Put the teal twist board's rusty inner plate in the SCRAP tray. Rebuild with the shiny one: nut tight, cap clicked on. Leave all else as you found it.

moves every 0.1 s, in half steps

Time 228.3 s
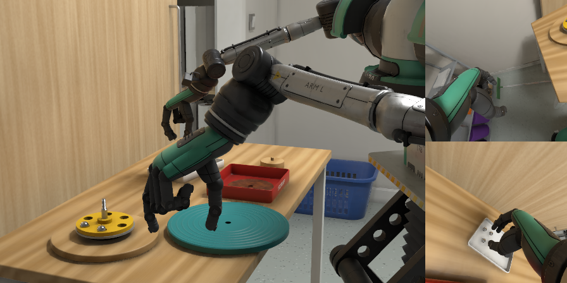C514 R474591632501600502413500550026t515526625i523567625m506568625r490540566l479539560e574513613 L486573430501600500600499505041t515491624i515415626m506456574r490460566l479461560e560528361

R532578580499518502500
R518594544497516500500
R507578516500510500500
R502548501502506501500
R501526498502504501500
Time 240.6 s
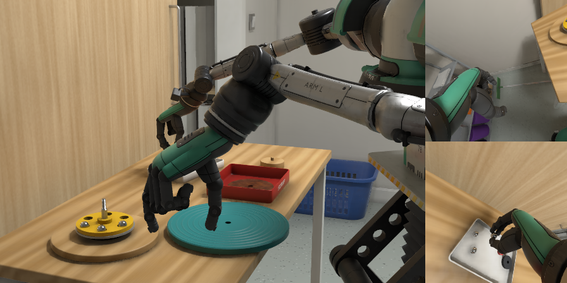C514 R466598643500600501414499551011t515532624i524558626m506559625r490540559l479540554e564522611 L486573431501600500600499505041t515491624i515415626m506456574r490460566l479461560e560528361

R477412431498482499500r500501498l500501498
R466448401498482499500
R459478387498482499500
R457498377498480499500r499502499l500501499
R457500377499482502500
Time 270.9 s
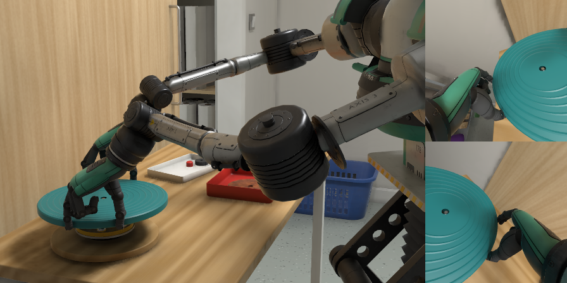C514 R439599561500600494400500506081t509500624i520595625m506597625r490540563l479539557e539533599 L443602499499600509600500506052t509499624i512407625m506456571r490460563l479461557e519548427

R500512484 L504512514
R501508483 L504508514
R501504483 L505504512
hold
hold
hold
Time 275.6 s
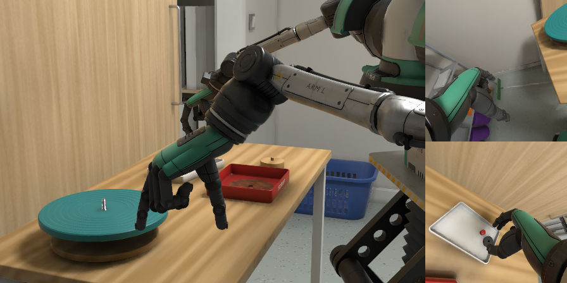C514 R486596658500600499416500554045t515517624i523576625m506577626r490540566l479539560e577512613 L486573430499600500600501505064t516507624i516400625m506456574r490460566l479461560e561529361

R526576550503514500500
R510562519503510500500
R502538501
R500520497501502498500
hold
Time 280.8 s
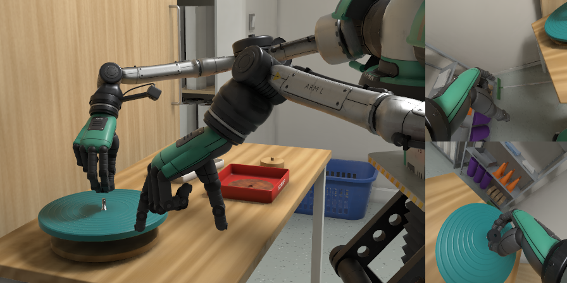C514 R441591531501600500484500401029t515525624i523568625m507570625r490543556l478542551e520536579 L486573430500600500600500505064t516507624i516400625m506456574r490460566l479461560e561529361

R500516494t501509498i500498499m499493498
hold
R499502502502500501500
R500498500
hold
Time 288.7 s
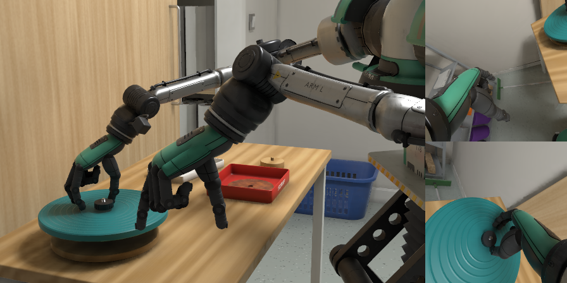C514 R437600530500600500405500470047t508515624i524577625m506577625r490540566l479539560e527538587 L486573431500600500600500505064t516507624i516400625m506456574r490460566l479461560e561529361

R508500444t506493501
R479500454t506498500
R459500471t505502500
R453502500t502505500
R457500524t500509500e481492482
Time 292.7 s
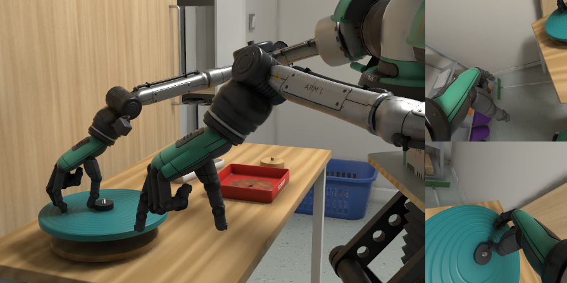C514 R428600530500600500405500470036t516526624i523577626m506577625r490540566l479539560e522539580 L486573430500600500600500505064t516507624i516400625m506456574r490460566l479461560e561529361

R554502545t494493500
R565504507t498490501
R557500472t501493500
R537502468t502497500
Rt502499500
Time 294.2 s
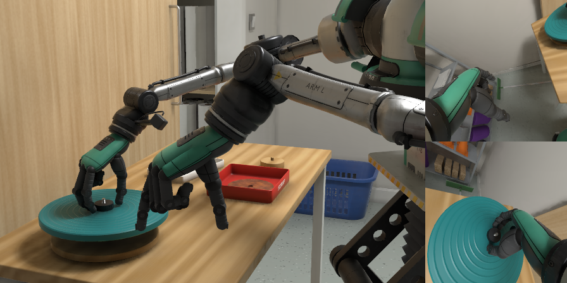C514 R440600530500600500424500435046t514516624i524577625m506577625r490540566l479539560e529536589 L486573430500600500600500505064t516507624i516400625m506456574r490460566l479461560e561529361

R500504500498432499500t501512500i500489500m500490500
R502506501500452497500t500512500i500488500m500488500
R503506500501474498500t500505499i499497499m500498499l500500499
R503506503501496498500t501513496i499495498m500495497r500500498l500500498
R503506503501512498500t502523493i498491497m500491496r500500497l500500497
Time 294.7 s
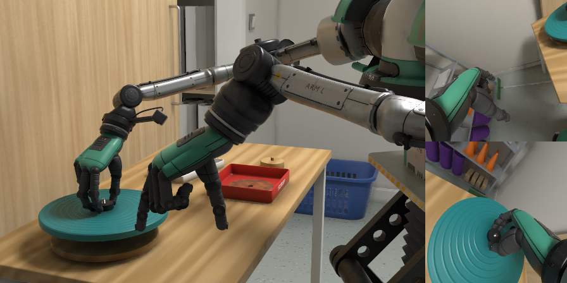C514 R440600530500600500444500417030t515525624i524570625m506570625r490540564l479539558e526538585 L486573430500600500600500505064t516507624i516400625m506456574r490460566l479461560e561529361

R500504503501534498500t502523493i499490498m500490497r500500497l501500497
R502504501503560500500t502523493i498488498m500487497r500500497
R502504501503576500500i498488497m500487496r500500497l501501498e520506520
R502506501503586500500r500500497l500500498e522534505
R500504500503594500500t503524492r500500497l500500498e517558486
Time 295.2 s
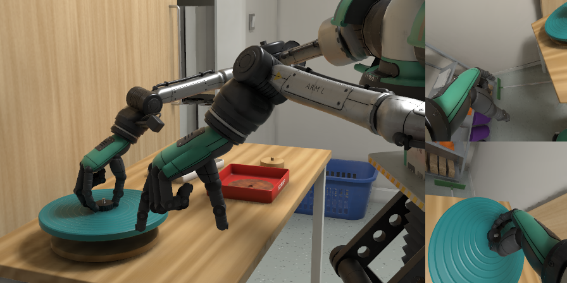C514 R440600529501600500408501460029t514525624i524568625m507570625r490540560l479539555e530539589 L486573430500600500600500505064t516507624i516400625m506456574r490460566l479461560e561529361

R500504503502594501500r500501497l500500498
R500502503502584501500
R500502503502564501500l500501498
R500502503503536500500t503523493r499501498
hold
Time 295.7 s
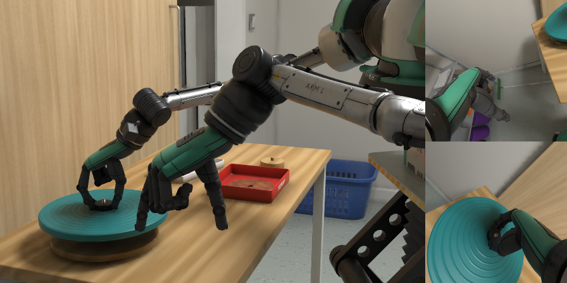C514 R440601530500600500401500512029t516526624i524569625m507570625r490541557l479540552e529547583 L486573430500600500600500505064t516507624i516400625m506456574r490460566l479461560e561529361

hold
Rm499488496r500502499l500501499
hold
R500502503500522500500
R500502503502564501500
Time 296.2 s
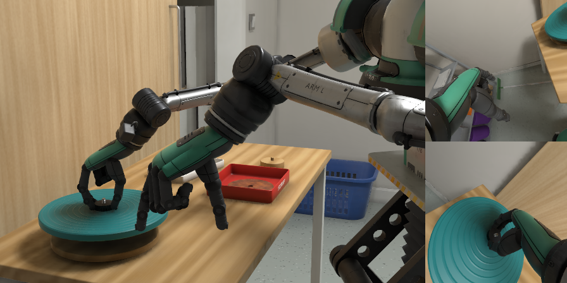C514 R440601530500600499402500522028t516526624i524569625m506570625r490543555l478541551e529548582 L486573430500600500600500505064t516507624i516400625m506456574r490460566l479461560e561529361

R500500503503590500500
R500500503503586500500t500524492
R502500501503562500500
R502500501502532501500t500521494i499491498m500489497
Rt501523493i499489498m500488496
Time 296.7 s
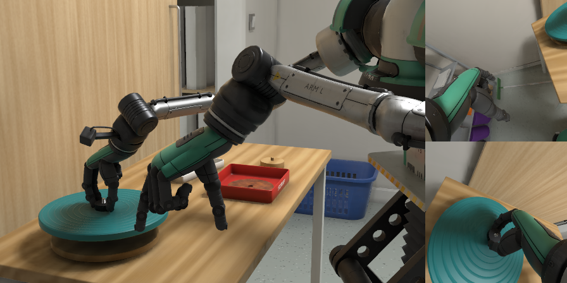C514 R440601530500600500427500568029t516526624i524569625m506570625r490543555l478541551e523552570 L486573430500600500600500505064t516507624i516400625m506456574r490460566l479461560e561529361

hold
Ri498489497
Rt500523492
R500500503501508498500
R500500503501546498500
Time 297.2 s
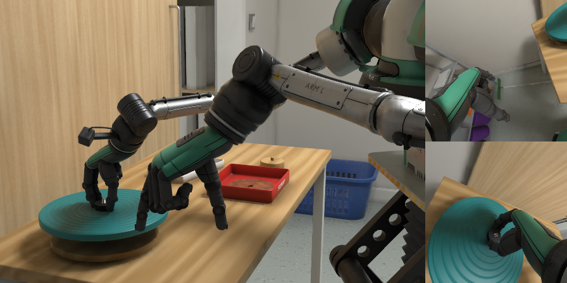C514 R440601530500600500430500572029t516526624i524569625m506570625r490543555l478541551e523552569 L486573430500600500600500505064t516507624i516400625m506456574r490460566l479461560e561529361

R500500503502584501500
R502498501502590501500
R502498501502572501500t500521494i499491498m500490496
R502498501503542500500t500517496i499493499m500491497
Rt500520494i499491498m499489496
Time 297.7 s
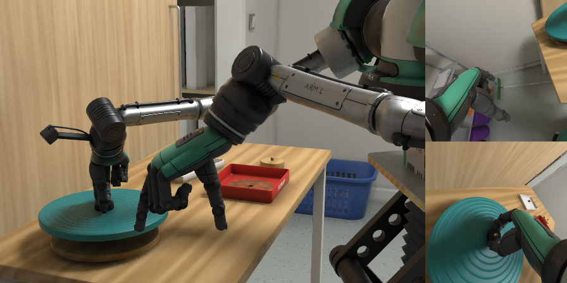C514 R440601530500600500482500598029t515525624i525569625m507570625r490543555l478541551e517552551 L486573430500600500600500505064t516507624i516400625m506456574r490460566l479461560e561529361

R503498503500502500500t501523493i498490497
Rt501524492i498489497m499487495
hold
hold
Rt500522494i498491498m500489496
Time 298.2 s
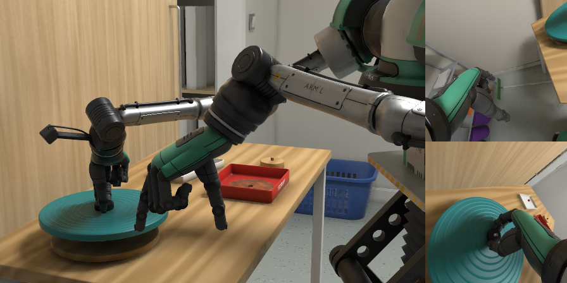C514 R440601530500600500482500598029t516525624i524568625m506570625r490543555l478541551e516552551 L486573430500600500600500505064t516507624i516400625m506456574r490460566l479461560e561529361

Rt500510498i499496499m500495498
Rt500499500i500501500m499500500
Rt500499500m500501500
Rt499499500i500501500m500502500
Rt499499500i500502500m500502500
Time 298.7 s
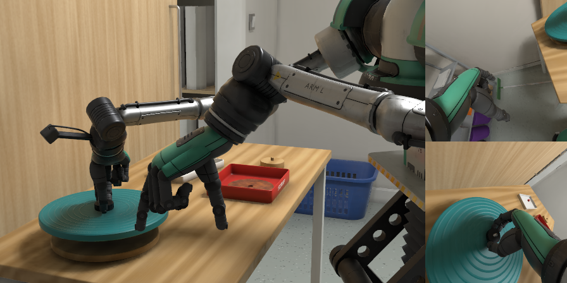C514 R440601530500600500482500598034t516522624i525571625m506571625r490543555l478541551e517552551 L486573430500600500600500505064t516507624i516400625m506456574r490460566l479461560e561529361

Rt499497500i500504500m500504500
Rt499493500i500507500m500505500r500498504l500499503
Ri499505500
Rt499497500r500498507l501498506
Rr500500504l501499503
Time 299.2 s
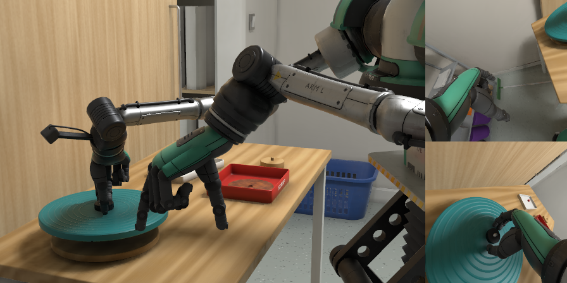C514 R440601530500600500482500598046t515516624i524577625m506577625r490541562l478539556e517552551 L486573430500600500600500505064t516507624i516400625m506456574r490460566l479461560e561529361

R500500500500488500500r500500502
R500500500500472500500r500500502l500500502e506500531
R500500500500440500500l501499502
R500502500498406499500r500500502l500500502
R502502501497384497500r500500502l500500502
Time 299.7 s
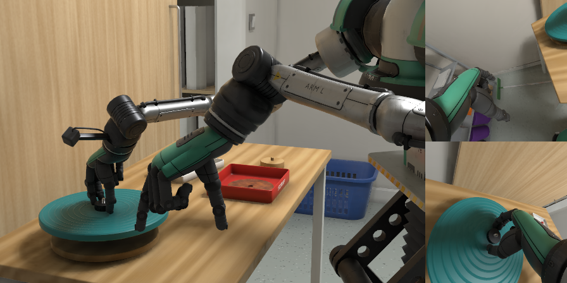C514 R440601530501600501437500578046t515516624i524577625m506577625r490541565l479539558e520553563 L486573430500600500600500505064t516507624i516400625m506456574r490460566l479461560e561529361

R503502500497376497500e548484611
R501504498497374497500r500499501
R503504497497374497500t500501500i500499500m501499500
R503504497496390499500t500507500i501494500m501493500
R501504498496412499500t500512500i501489500m500488500e520474538
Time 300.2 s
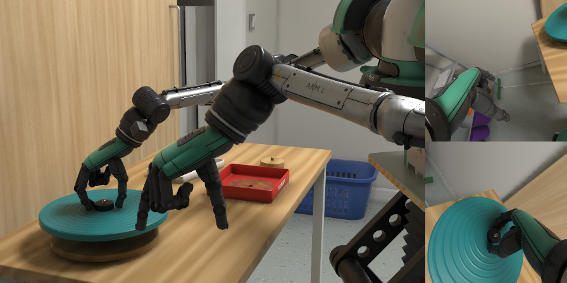C514 R440600529500600501401500486038t515520624i524574625m507572625r490540566l478539560e530547585 L486573430500600500600500505064t516507624i516400625m506456574r490460566l479461560e561529361

R500504500497446500500t500511500i500488500m500493500
R500504503t500504500i500495500m500501500
R500504503498500499500t500502499m500498499
R500504503498510499500t501512497i499496499m500492498r500500498l501500499
R499504502500534500500t502521494i498490497m499487496r500500497l501500497
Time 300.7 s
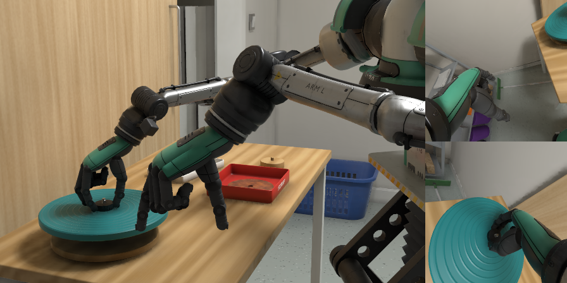C514 R440600529500600500403500475029t515525624i524568625m507570625r490540565l479539559e531545587 L486573430500600500600500505064t516507624i516400625m506456574r490460566l479461560e561529361

R499504502501562498500t502526492i498488497m499485495r500500497
R499504502501580498500t502525492r500500497l501500497
R500502503502584501500r500500497
R500502503502574501500i498489497r500500497l501501498
R500502503503560500500r500500497l500500498e477510459
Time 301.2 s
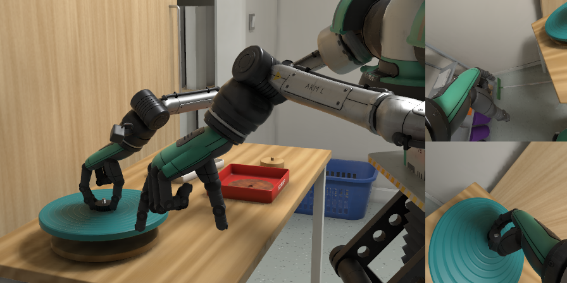C514 R440601529500600500407500536027t516526624i524567625m506569625r490540560l479539555e528550579 L486573430500600500600500505064t516507624i516400625m506456574r490460566l479461560e561529361

R500502503501540498500
Rr500501497l500500498
hold
hold
Rt501524492r499501499l500501499
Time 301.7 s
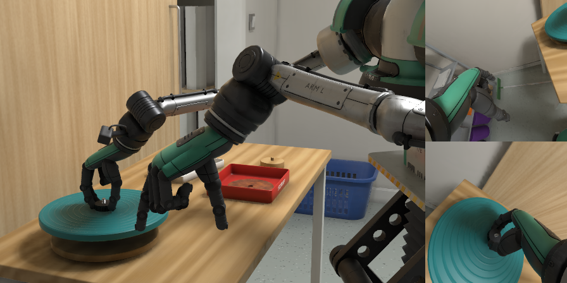C514 R440601529500600500412500547027t516526624i524567625m506569625r490541557l479539552e526551576 L486573430500600500600500505064t516507624i516400625m506456574r490460566l479461560e561529361

R503502503500502500500
R503502503500534500500
R500500503501576498500t500524492r500502499l500501499
R502500501503592500500
R502500501503582500500
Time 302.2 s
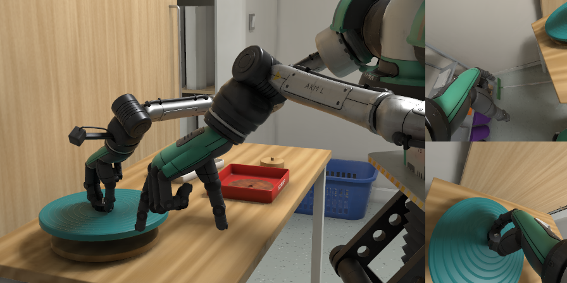C514 R440601529500600500443500582027t516526624i524567625m506569625r490543556l478541551e521553565 L486573430500600500600500505064t516507624i516400625m506456574r490460566l479461560e561529361

R504500501503552500500e477496452
hold
hold
hold
hold
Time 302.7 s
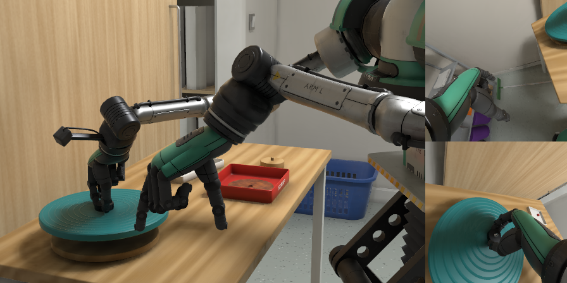C514 R440601529500600500456500590027t516526624i524567625m506569626r490543556l478541551e518552559 L486573430500600500600500505064t516507624i516400625m506456574r490460566l479461560e561529361

hold
Rt499513496i499493498m500492497
Rt500501500i500499500m500499500
Rt500499500i500501500m500501500
Rt500499500i500501500m500501500
Rt499499500i499502500m500502500
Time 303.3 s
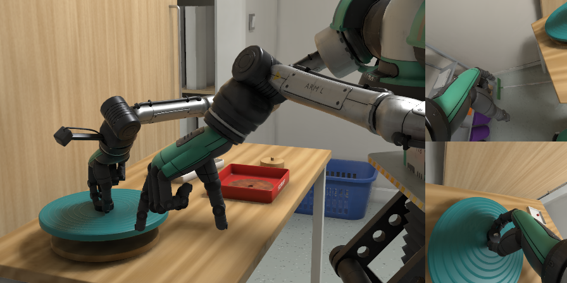C514 R440601530500600501457500590031t517524624i524570626m506571626r490543556l478541551e519552559 L486573430500600500600500505064t516507624i516400625m506456574r490460566l479461560e561529361

Rt499498500i499502500m500502500
Rt499492500i499508500m500508500r500499502l500499502
Rt498491500i500508499m500507499r500498506l501498505
Rt498491500i500508499r500499505l500499504
Ri500503500m500500499
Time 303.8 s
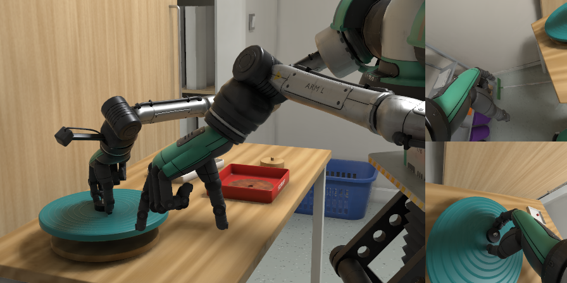C514 R440601530501600501456500590048t515516624i524579625m506579625r490541561l478540555e519552559 L486573430500600500600500505064t516507624i516400625m506456574r490460566l479461560e561529361

R498500499500496500500t499496500i500499500m500499500r500500502l500500502
R500500500500484500500t500498500r500500502
R500500500497460500500i500498500r500500502
R500500500497428500500t500501500m500499500r500500502l501500502
R500502503498404499500t500502500r500500502
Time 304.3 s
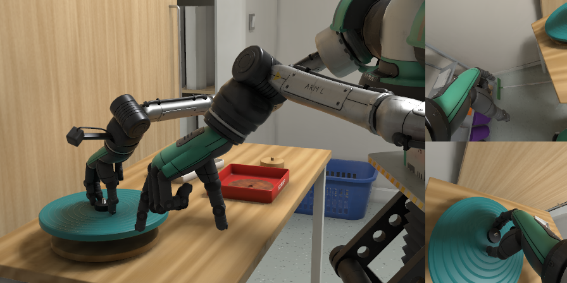C514 R440601529500600500434500575050t515513624i524578625m506578625r490541564l478539557e522552567 L486573430500600500600500505064t516507624i516400625m506456574r490460566l479461560e561529361

R502502501498394499500t500503500e542480587
R503502500498394499500t500503500r500499501l500500501
R501504498497394497500r500499501
R500504500497402497500t500504500i500496500m500495500r500499501
R500504500496420499500t500509500i500490500m500490500
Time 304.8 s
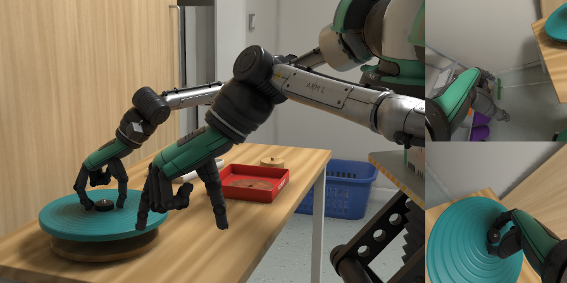C514 R440600530501600501400501494045t515517624i523577625m506576625r490540566l478539559e530547585 L486573430500600500600500505064t516507624i516400625m506456574r490460566l479461560e561529361

R500504500497446500500t500511500i500489500m500488500
R502504501497474500500t500510500i500490500m500495500
R502504501498494499500t500503499i500501500m500499499
R502504501501508498500t501513496i499498498m500495497r500500498l501500498
R502504501501526498500t502522493i499493497m500489495r500500497
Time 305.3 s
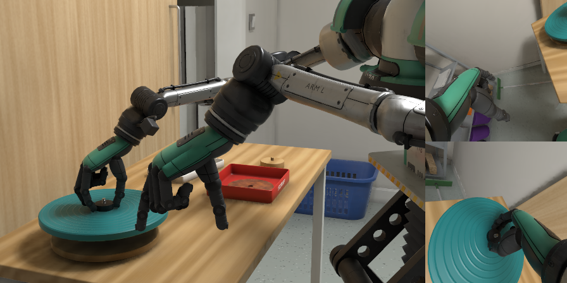C514 R440600529500600500404500472031t515524624i524570625m506570625r490540565l479539559e532546587 L486573430500600500600500505064t516507624i516400625m506456574r490460566l479461560e561529361

R500504500500554500500t502522494i499491498m500488496r500500497l501500497e490508487
R500502500500574500500t502523494i499489498m499486496r500500497
R500502500502582501500r500500497l500500498
R499502502503578500500t502522493r500500497l500500498
R500502503503566500500m500485495r500500497l500500498
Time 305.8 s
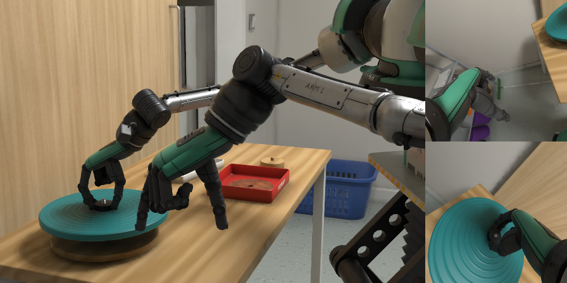C514 R440601529500600500404500528029t514525624i524568625m506570625r490540561l479539555e528550580 L486573430500600500600500505064t516507624i516400625m506456574r490460566l479461560e561529361

R500500503501546498500
R502500501500524500500t505523493r500501498l500501498
hold
R503500503
Rt508523493r499501498l500501499
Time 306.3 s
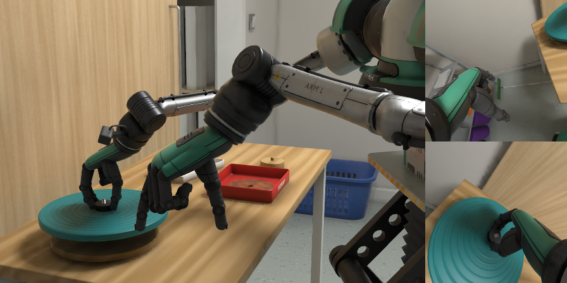C514 R440601529500600500412500547029t511525624i525568625m507570625r490541558l479540552e526551576 L486573430500600500600500505064t516507624i516400625m506456574r490460566l479461560e561529361

R503500503501518498500
R502500504501554498500e476504457
R502500501500576500500t508523493r500502499l500501499
R500500500502572501500
R500500500503552500500t511523493i497490497m499487495
